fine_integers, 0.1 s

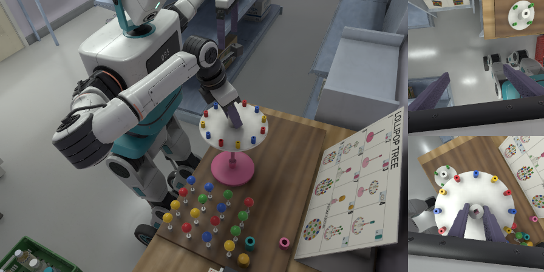R 420 -117 247, 22 26 -94, 76 -65 0, 31. L 250 299 258, 0 0 -100, 0 -100 0, 128. Base. Camera 612 -690 823, -31 61 -73, 92 40 -6
42030,-11679,24749,-26854,-12368,-4731,3131,25033,29930,25846,31414,5,0,12800,0,0,0

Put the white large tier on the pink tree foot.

42029,-11680,24649,-26852,-12370,-4748,2128,25021,29933,25846,31411,13,-2,12800,-21,0,0
